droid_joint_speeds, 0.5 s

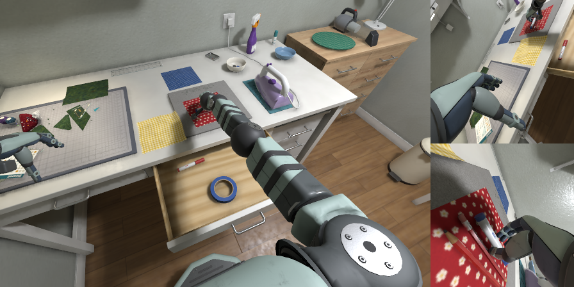R joints 75 6 115 11 17 27 -126, 780 -252 149, 24 -32 -92, 97 3 24, 22, tips 12 20 104, 16 55 105, 3 55 105, -11 51 102. L joints 153 54 36 111 46 -12 -53, 504 269 355, -1 -1 -100, -94 35 0, 81, tips 13 10 103, 18 -89 104, 3 -89 105, -11 -90 102. Torso joints 730. Base. Head -22 52. Camera 125 -27 736, 57 -23 -79, -37 -93 0

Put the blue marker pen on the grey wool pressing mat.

[0.03, 0.24, -0.24, 0.48, 0.24, 0.14, 0.39, 0.69, 0.000, 0.000, 0.000, 0.002, 0.004, 0.000, 0.000, 0.004, 0.000, 0.000, 0.013, 0.000, 0.00, 0.00, 0.00, 0.01, 0.00, 0.00, 0.00, 0.00, 0.000, 0.000, 0.000, 0.000, 0.000, 0.000, 0.000, 0.000, 0.000, 0.000, 0.000, 0.000, 0.001, 0.000, 0.000, 0.000, 0.00, 0.00]
